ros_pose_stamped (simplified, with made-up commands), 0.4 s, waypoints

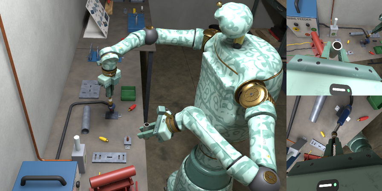R 570 -126 227, 0 0 -100, -73 -69 0, 8. L 474 228 311, 76 -32 -57, -39 -92 0, 24. Base. Camera 635 945 1067, -17 -77 -62, -98 17 5
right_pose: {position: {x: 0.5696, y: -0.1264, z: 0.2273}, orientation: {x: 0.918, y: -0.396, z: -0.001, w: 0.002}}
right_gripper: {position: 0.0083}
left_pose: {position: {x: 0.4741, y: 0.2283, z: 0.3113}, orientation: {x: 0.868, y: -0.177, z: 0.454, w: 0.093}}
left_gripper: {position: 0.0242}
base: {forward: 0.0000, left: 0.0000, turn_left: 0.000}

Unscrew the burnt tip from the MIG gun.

right_pose: {position: {x: 0.5684, y: -0.1267, z: 0.2318}, orientation: {x: 0.999, y: 0.036, z: 0.000, w: 0.002}}
right_gripper: {position: 0.0003}
left_pose: {position: {x: 0.4742, y: 0.2280, z: 0.3119}, orientation: {x: 0.868, y: -0.177, z: 0.454, w: 0.093}}
left_gripper: {position: 0.0143}
base: {forward: 0.0005, left: 0.0000, turn_left: -0.001}
